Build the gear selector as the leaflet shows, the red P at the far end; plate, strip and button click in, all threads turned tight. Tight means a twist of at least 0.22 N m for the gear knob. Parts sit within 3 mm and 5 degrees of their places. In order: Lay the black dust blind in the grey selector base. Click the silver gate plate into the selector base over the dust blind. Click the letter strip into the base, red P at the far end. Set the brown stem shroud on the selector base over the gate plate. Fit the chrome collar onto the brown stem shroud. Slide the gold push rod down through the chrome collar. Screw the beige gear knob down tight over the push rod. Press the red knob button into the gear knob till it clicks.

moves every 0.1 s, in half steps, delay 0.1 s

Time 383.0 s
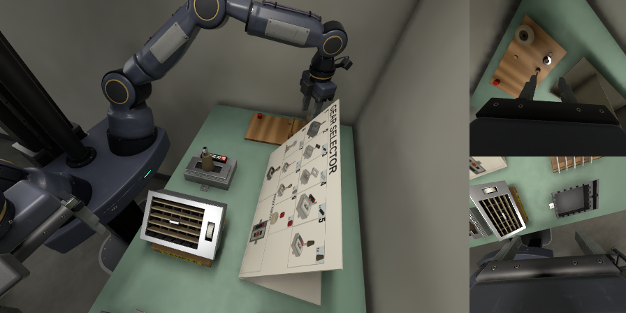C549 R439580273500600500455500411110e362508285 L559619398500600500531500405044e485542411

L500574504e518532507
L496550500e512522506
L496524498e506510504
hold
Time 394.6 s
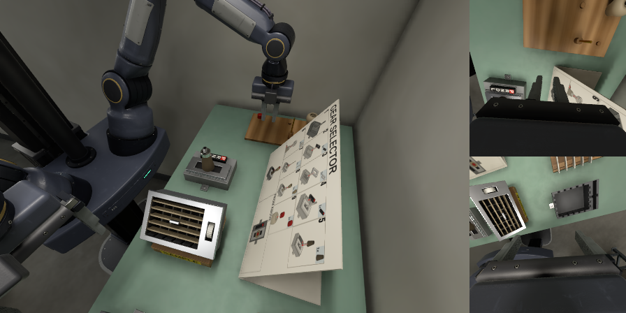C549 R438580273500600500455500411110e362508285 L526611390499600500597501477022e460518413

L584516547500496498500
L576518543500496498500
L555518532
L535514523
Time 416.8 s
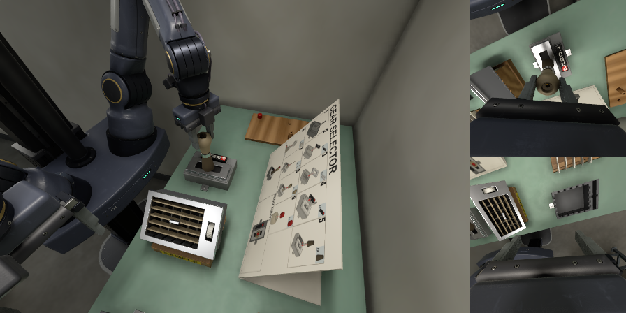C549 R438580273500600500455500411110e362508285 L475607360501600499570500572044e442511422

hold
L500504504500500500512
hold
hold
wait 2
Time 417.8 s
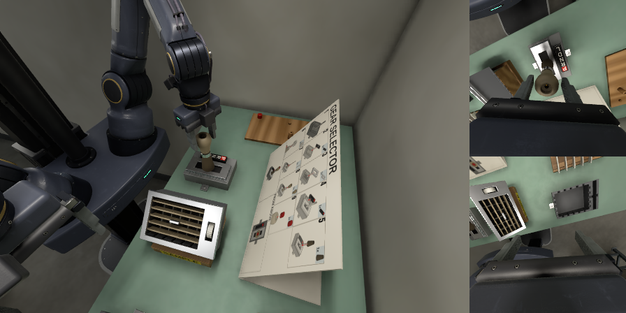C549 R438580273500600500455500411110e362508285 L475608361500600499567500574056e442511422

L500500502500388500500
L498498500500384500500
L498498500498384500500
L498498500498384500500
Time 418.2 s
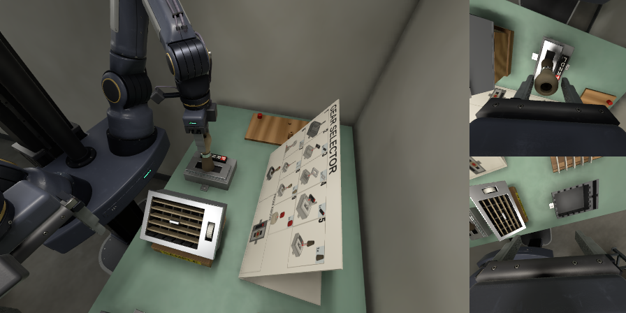C549 R438580273500600500455500411110e362508285 L475608361501600500496500600056e442510421

L498500502500384500500
L498500502500382502500
L498500502500380502500
L498498500498382500500
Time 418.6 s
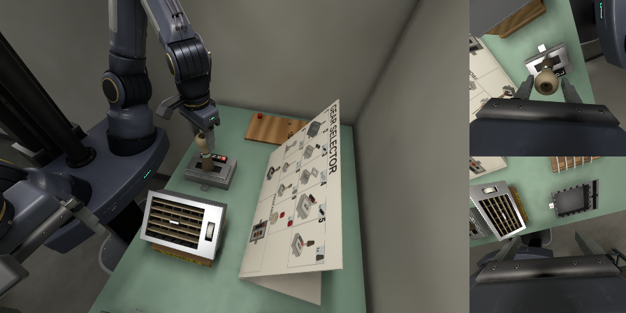C549 R438580273500600500455500411110e362508285 L475608361500600499424501565056e441510420

L498498500500384500500
L498498502500384500500
L498500502500382502500
L498500502498382500500
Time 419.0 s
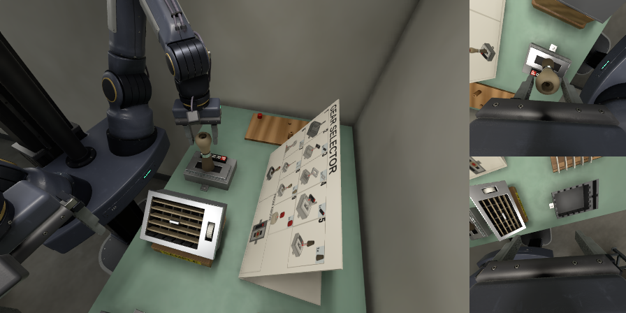C549 R438580273500600500455500411110e362508285 L475608361501600500401501489056e440509419

L498498500498380500500
L498498500498382500500
L500498500500380502500
L498500500500384502500
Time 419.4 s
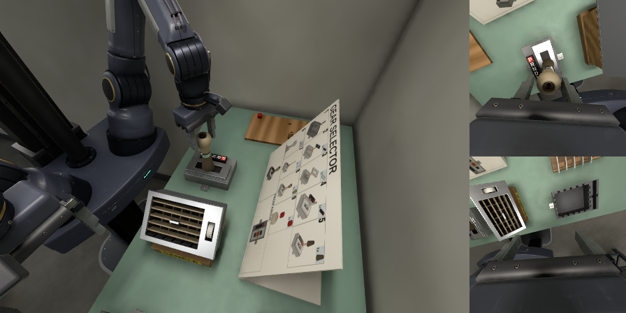C549 R438580273500600500455500411110e362508285 L475608361501600499442500419056e439509418

L498500500498384500500
L498500502498384500500
L498498502500382500500
L498498502500382500500
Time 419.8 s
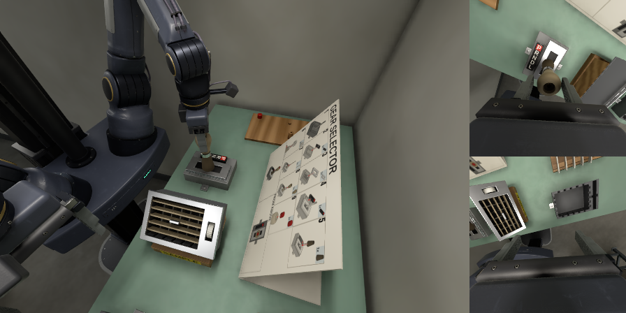C549 R438580273500600500455500411110e362508285 L475608361500600500531499405056e438508417

L498498500498384500500
L498500500498384500500
L498500502498382502500
L498500502500382502500
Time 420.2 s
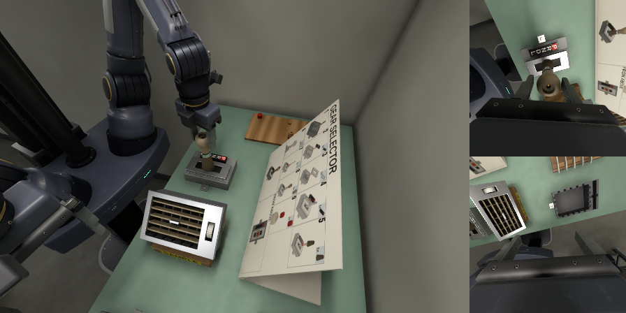C549 R438580273500600500455500411110e362508285 L475608361501600499585499448056e437508417

L498498502500380500500
L498498500500390500500
L498498500498428500500
L500500502500470500500
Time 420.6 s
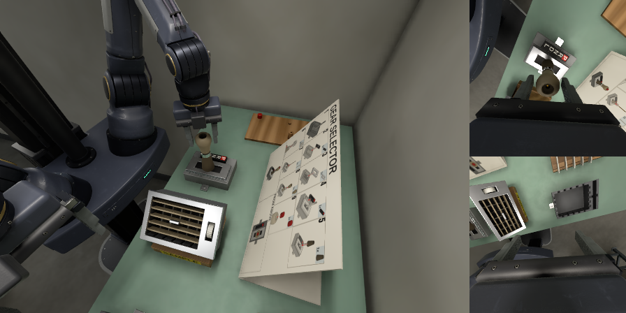C549 R438580273500600500455500411110e362508285 L475608361500600499597500524056e436508416

hold
L498498500
L498498500
L498498500500502500460
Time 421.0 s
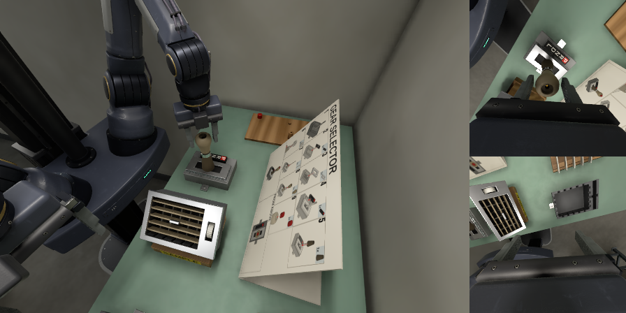C549 R438580273500600500455500411110e362508285 L475608361500600500596500530056e436508415

L498500502500502500460
L498500502500500500460
hold
hold
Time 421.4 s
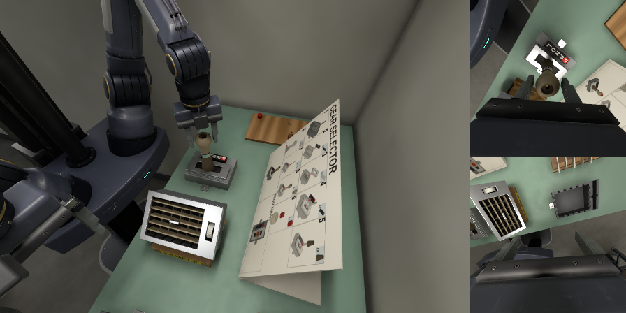C549 R438580273500600500455500411110e362508285 L475608361500600500596500529047e436508415

L498498500498500500490
L498498500498508500490
L498498500500544498490
L498498502500584500500
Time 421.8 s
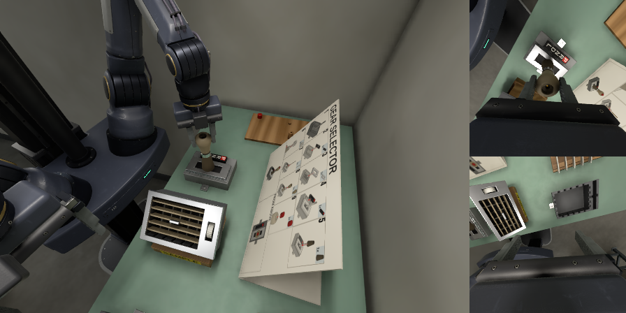C549 R438580273500600500455500411110e362508285 L475608361500600499597500525044e436508416

L498498502500606500500
L498498500500610498500
L496498500500612498500
L496498502500614498500
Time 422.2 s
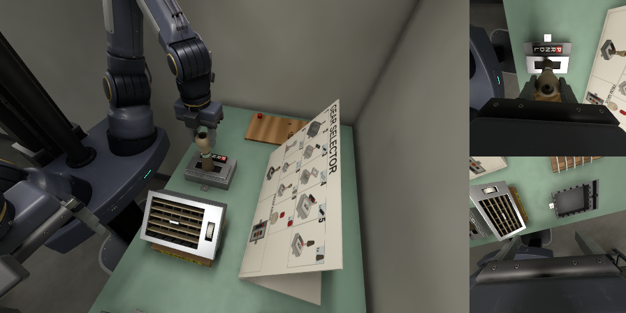C549 R438580273500600500455500411110e362508285 L475608361500600499589500454044e437508416

L496498502500614498500
L494498502500614498500
L494498502500612498500
L494498504500612498500
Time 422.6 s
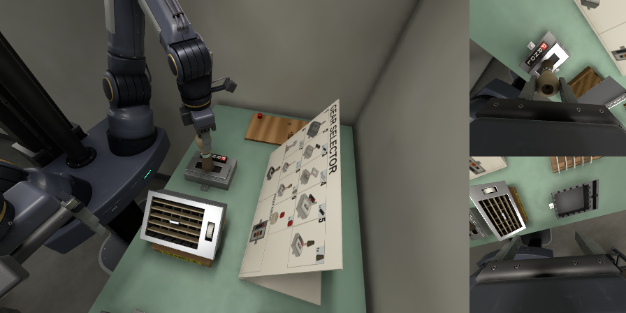C549 R438580272500600500455500411110e362508285 L475608360500600500529500404044e438508417

L492498504500614498500
L492498504500614500500
L492498506500614500500
L492498508502612500500
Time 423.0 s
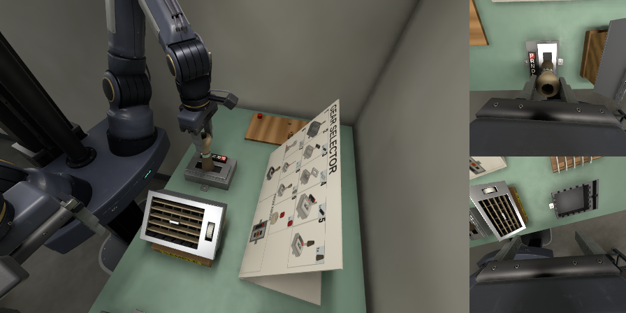C549 R438580272500600500455500411110e362508285 L475608360501600499453500412044e439509418

L494498508502612500500
L494498508502614500500
L494498510504612500500
L496498510504612498500
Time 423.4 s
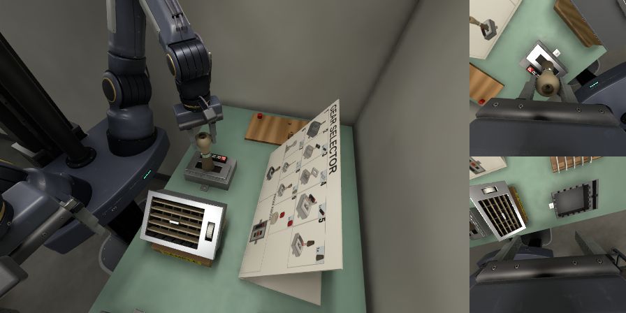C549 R438580272500600500455500411110e362508285 L475608359501600498404500472044e439509419

L496498510504612498500
L498498510504612498500
L498498510502612496500
L500498510502604496500
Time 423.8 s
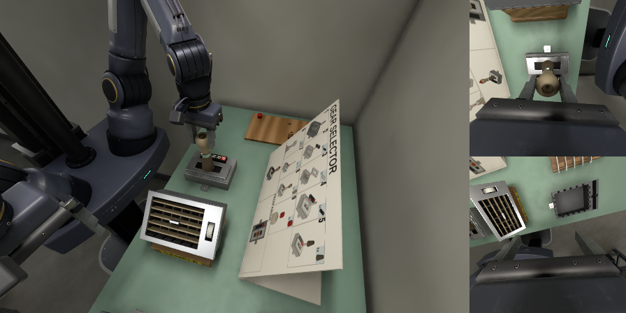C549 R438580272500600500455500411110e362508285 L474608360499600499413500549044e441510419

L500498510502566496500
L500498510500528496500
hold
hold
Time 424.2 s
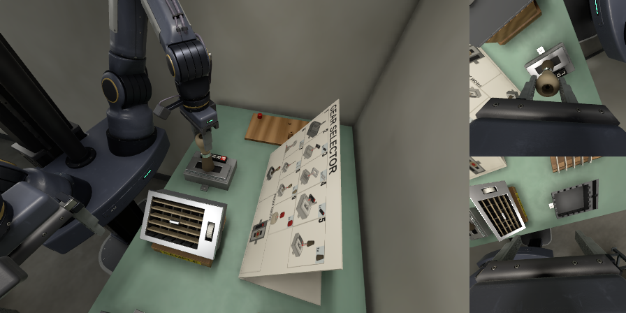C549 R438580272500600500455500411110e362508285 L474608360499600500439500579044e441510419

L502498508500498498512
hold
hold
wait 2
L498500502500500498500
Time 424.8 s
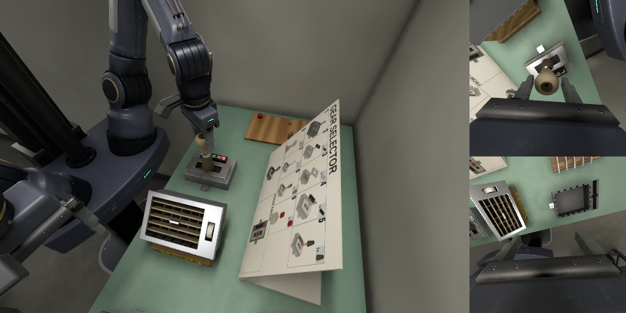C549 R438580273500600500455500410110e362508285 L475608361500600500439500579056e441510420

L498498500500494498500
L498498500500456500500
L498498500498416500500
L498500502498394500500
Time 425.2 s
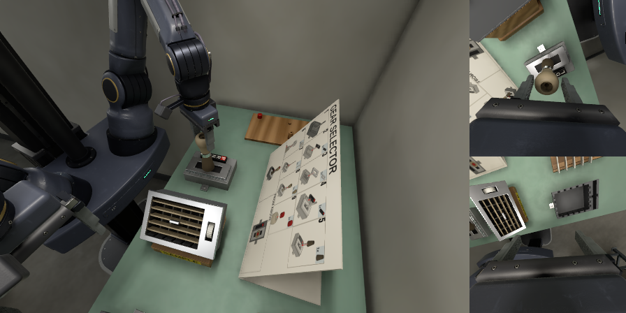C549 R438580273500600500455500411110e362508285 L475608361501600500430501572056e441510420

L498500502500390500500
L498500502500388502500
L498498500498390502500
L498498500498388500500
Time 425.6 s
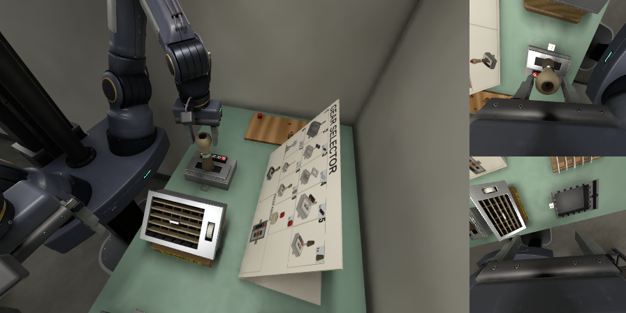C549 R438580273500600500455500411110e362508285 L475608361501600500400501504056e440509419

L498498500500390500500
L498500500500390500500
L498500502500386500500
L498498502498388500500
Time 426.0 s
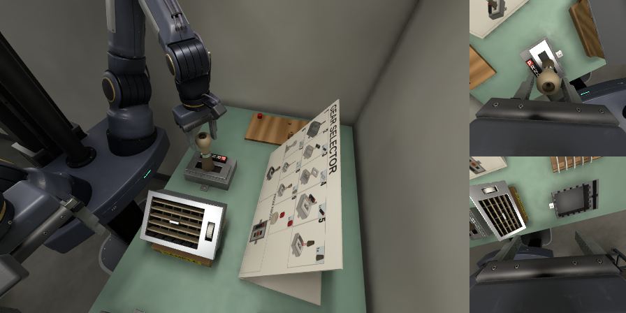C549 R438580273500600500455500411110e362508285 L475608361501600500427500431056e439509418

L498498502498388502500
L498498500498388502500
L498500500500388500500
L498498500500390500500
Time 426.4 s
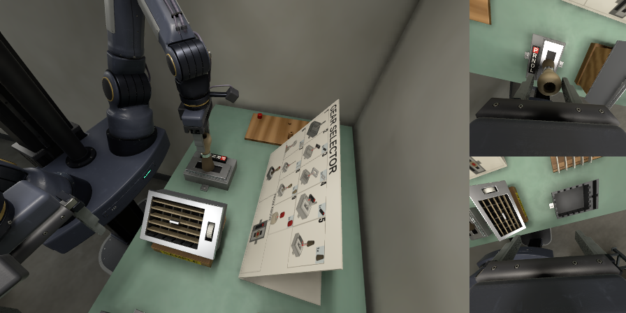C549 R438580273500600500455500411110e362508285 L475608361500600499497499400056e438508417

L498500502498388500500
L498498502498388500500
L498498502500388500500
L498498500500388502500
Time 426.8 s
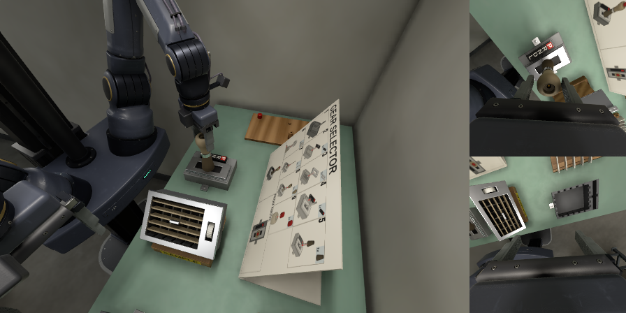C549 R438580273500600500455500411110e362508285 L475608361501600499569499428056e437508417

L498500500498390502500
L498500500498388500500
L498498502500396500500
L498498502500432500500
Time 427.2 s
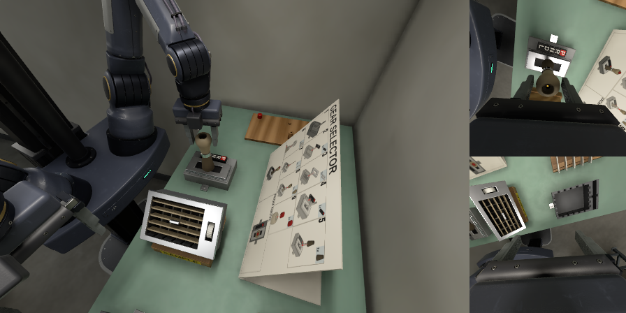C549 R438580273500600500455500411110e362508285 L475608361500600499600500497056e437508416

L500498502500472500500
L500500502
hold
L498500500500502500495
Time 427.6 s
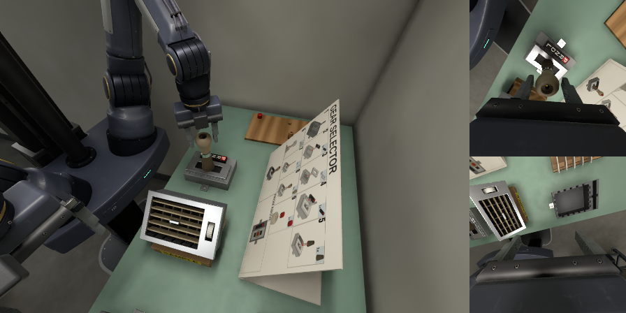C549 R438580273500600500455500411110e362508285 L475608361500600499596500528056e436508415

hold
hold
L498498502500500500495
hold
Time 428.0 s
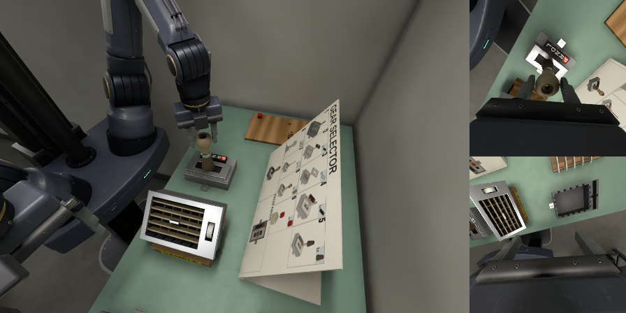C549 R438580273500600500455500411110e362508285 L475608361500600500596500527046e436508415

L498498502500500498495
hold
L498498502500500500495
L498498502500506500504
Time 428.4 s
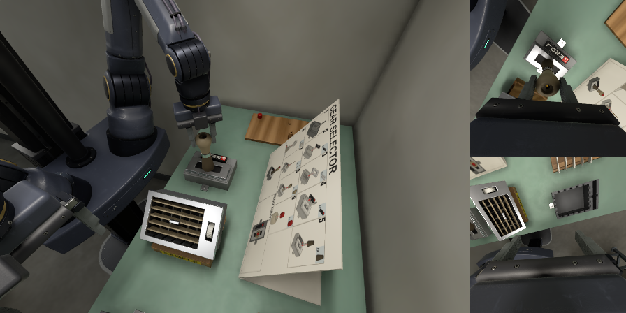C549 R438580273500600500455500411110e362508285 L475608361500600499596500527045e436508415

L498498502500544500500
L498498502500584498500
L498498502500606498500
L498498502500614498500
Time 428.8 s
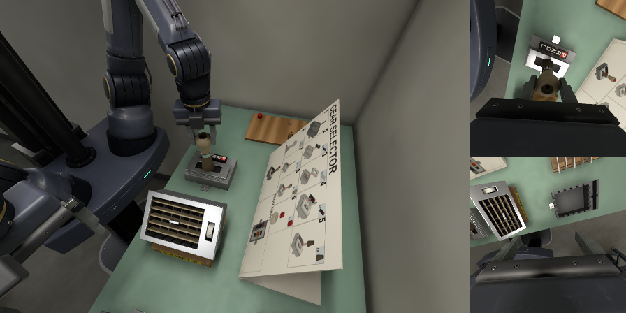C549 R438580273500600500455500411110e362508285 L475608361500600499599500489045e437508416

L496498502502612498500
L496498502502614498500
L496498502500612498500
L494498502500614498500
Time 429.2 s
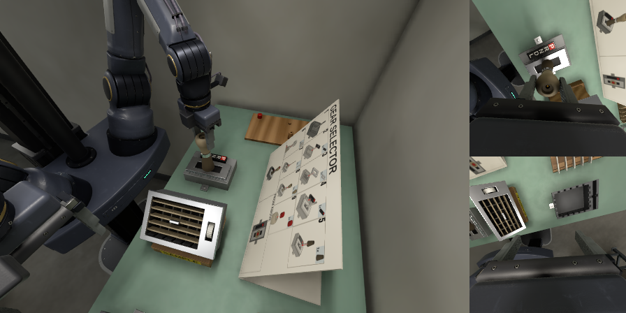C549 R438580273500600500455500411110e362508285 L475608360500600500563500422045e438508416

L494498502500612498500
L494498504500614500500
L494498504500614500500
L494498506500614500500
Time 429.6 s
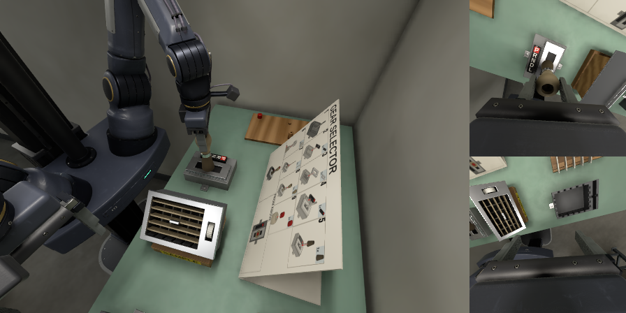C549 R438580272500600500455500411110e362508285 L475608360501600500489500401045e438508417

L494498506500612500500
L494498506502614500500
L494498508502612500500
L494498508504612500500
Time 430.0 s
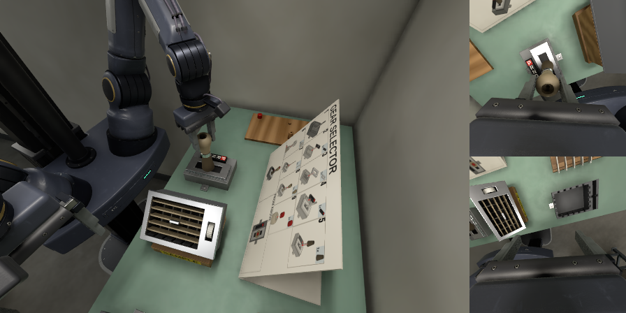C549 R438580272500600500455500411110e362508285 L475608360501600498421500438045e439509418

L494498510504614498500
L496500510504614498500
L496500510504614498500
L498500510504612498500
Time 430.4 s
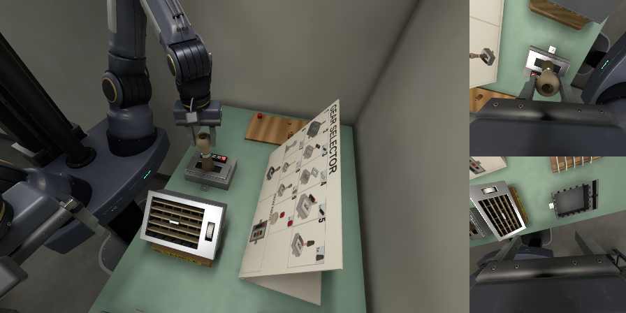C549 R438580272500600500455500411110e362508285 L475608360500600498401500512045e440509419

L498500510502614496500
L500498510500604496500
L500498508500570498500
L500498508
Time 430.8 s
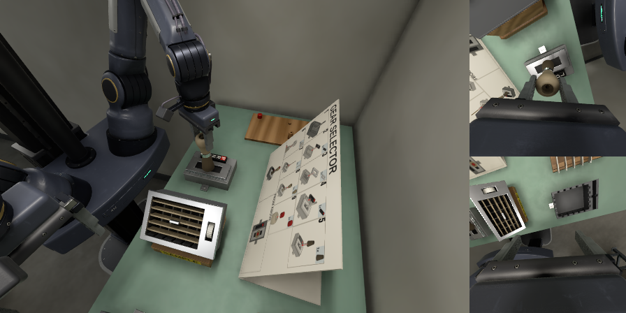C549 R438580272500600500455500411110e362508285 L474608360500600499436500577045e441510419

hold
hold
L500498508500500498511
hold
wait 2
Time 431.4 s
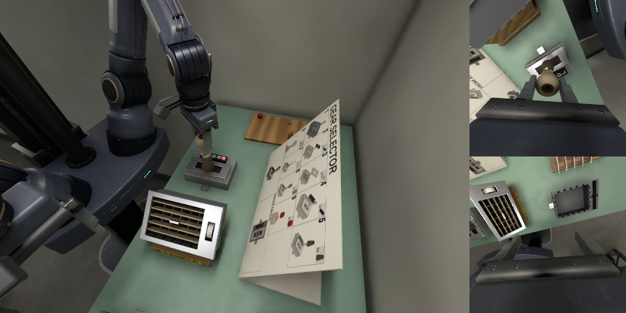C549 R438580272500600500455500411110e362508285 L475608360500600499441500580056e441510420

hold
hold
L498500500500476500500
L498500500500434500500
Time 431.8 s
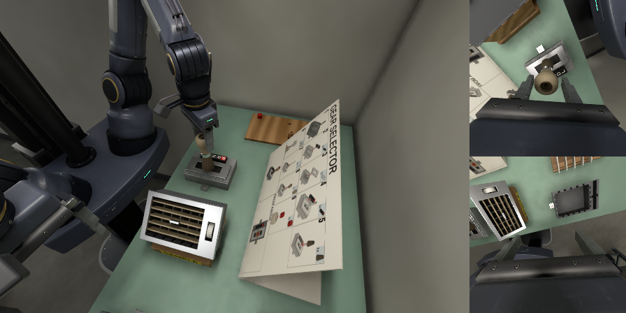C549 R438580273500600500455500411110e362508285 L475608361500600499439501580056e441510420

L498500500500404500500
L498498500500394500500
L498498502498392500500
L498498502498388500500
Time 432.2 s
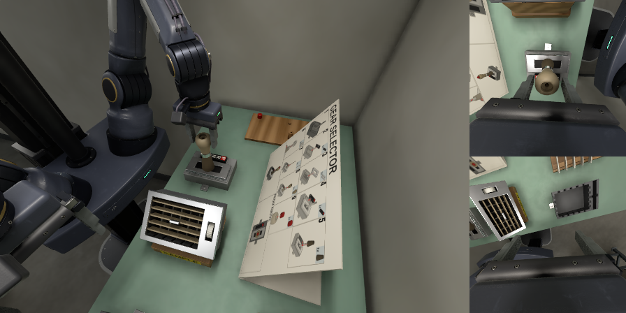C549 R438580273500600500455500411110e362508285 L475608361501600500403501526056e440509419

L498500502500390502500
L498498500500390502500
L500498500500390500500
L500498500498388500500
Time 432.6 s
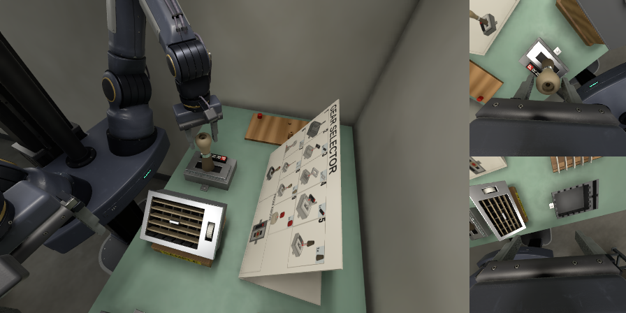C549 R438580273500600500455500411110e362508285 L475608361500600500413500451056e440509418

L498500500498390500500
L498500502500390500500
L498498502500390500500
L498498502498390500500
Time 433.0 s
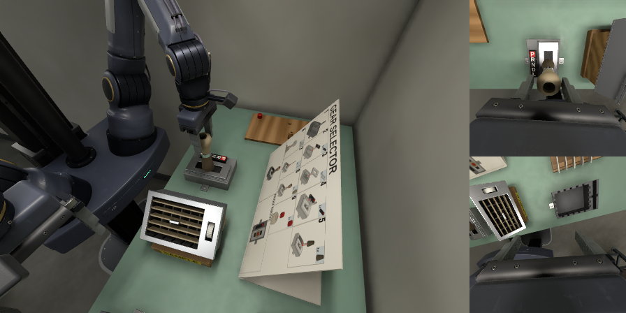C549 R438580273500600500455500411110e362508285 L475608361501600500472500404056e439509417

L498498500498388500500
L498500500498390502500
L498500500500390502500
L498498502500392500500
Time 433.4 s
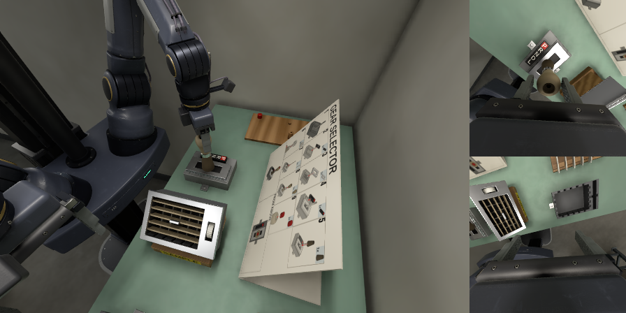C549 R438580273500600500455500411110e362508285 L475608361500600499548499412056e438508417

L498498502500390500500
L498498502498390500500
L498500500498390500500
L498500502498390500500
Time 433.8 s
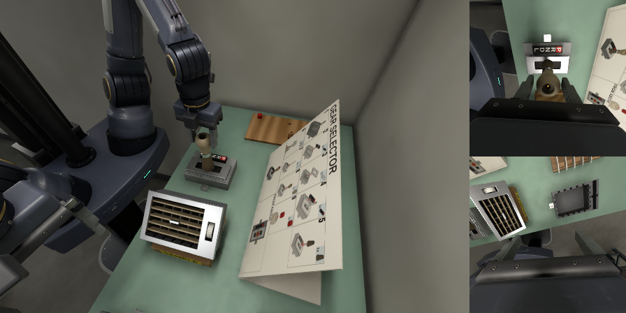C549 R438580273500600500455500411110e362508285 L475608361501600499596499471056e437508416

L498500502500414500500
L498498502500454500500
hold
hold
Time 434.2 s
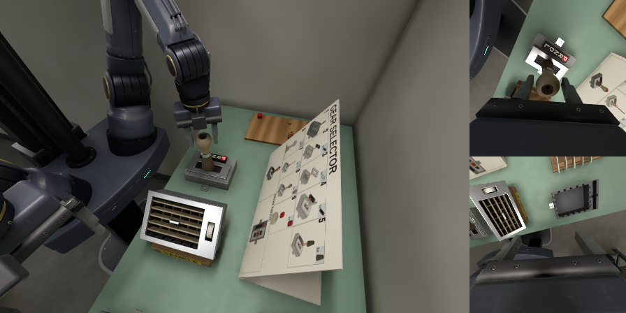C549 R438580273500600500455500411110e362508285 L475608361501600500598499519056e436507415

hold
L498500500500500500495
hold
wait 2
L500498502500500500495
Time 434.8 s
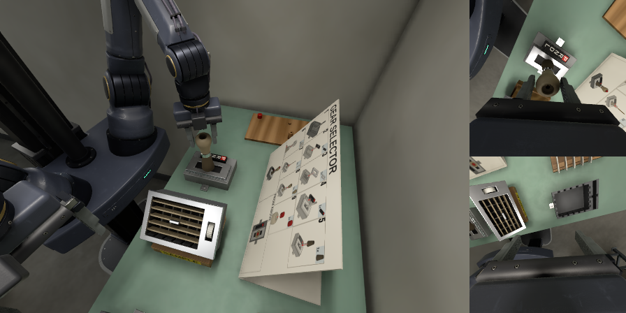C549 R438580273500600500455500411110e362508285 L475608361501600500598500519051e436507415

hold
L498498502500500500495
hold
L498498502500500500495
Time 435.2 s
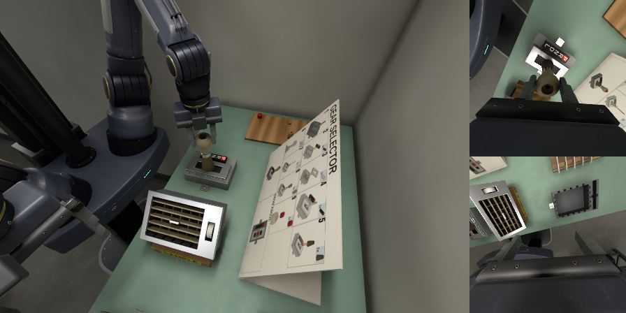C549 R438580273500600500455500411110e362508285 L475608361500600500598500519045e436508415

hold
L498498502500526500504
L498498502500568500500
L498498502500602498500
L498498502500614498500
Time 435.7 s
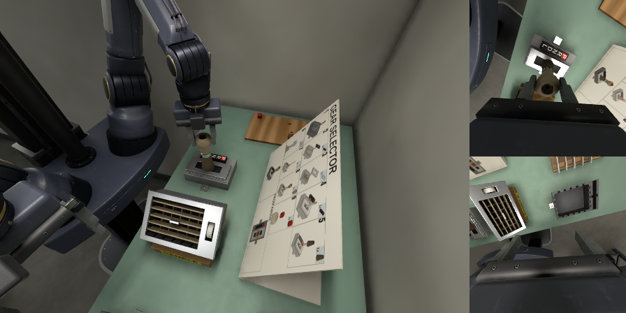C549 R438580273500600500455500411110e362508285 L475608361500600499600500499045e437508415

L496498502500618498500
L496498502500618498500
L496498502500618498500
L494498502500618498500
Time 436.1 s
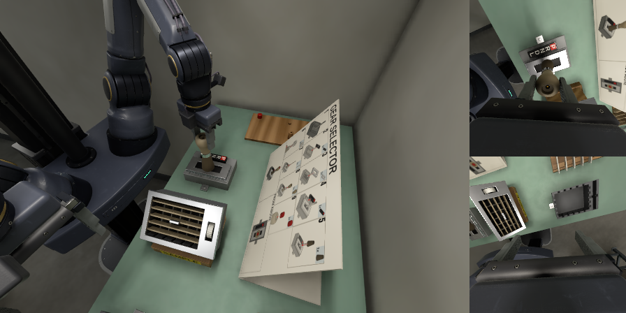C549 R438580273500600500455500411110e362508285 L475608361500600500568500427045e438508416

L494498502500618498500
L494498504500616498500
L492498504500618500500
L492498506502616500500
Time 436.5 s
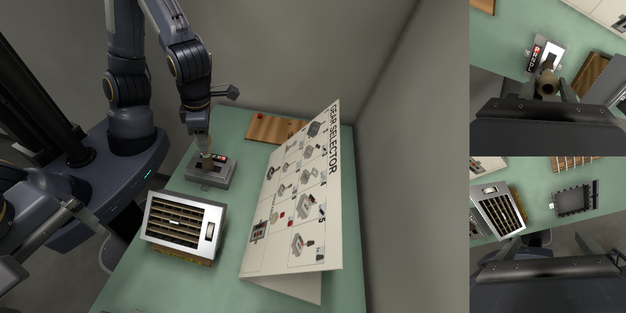C549 R438580272500600500455500411110e362508285 L475608360501600499493499400045e438508417

L492498506502616500500
L494498508502616500500
L494498508504618500500
L494498510504616500500
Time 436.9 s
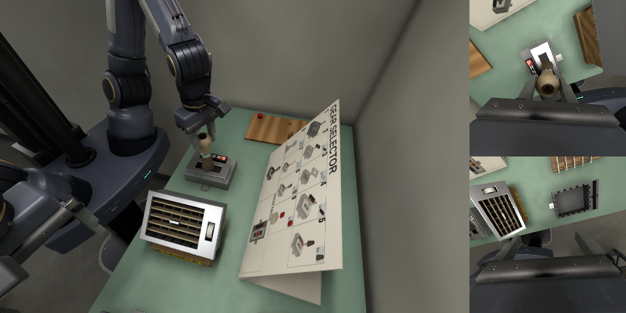C549 R438580272500600500455500411110e362508285 L475609360501600498422499437045e439509418

L496498510504616498500e510504508
L496498510504616498500
L498498510504618496500
L498498510502616496500
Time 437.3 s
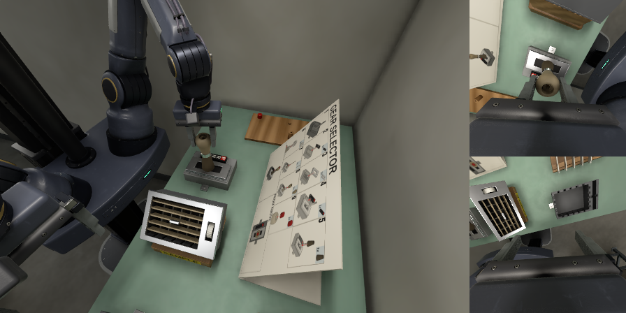C549 R438580272500600500455500411110e362508285 L475609360499600498401500514045e441510419

L498498510500614496500
L500498510500616496500
L500498508500590496500
L500498508500550498500
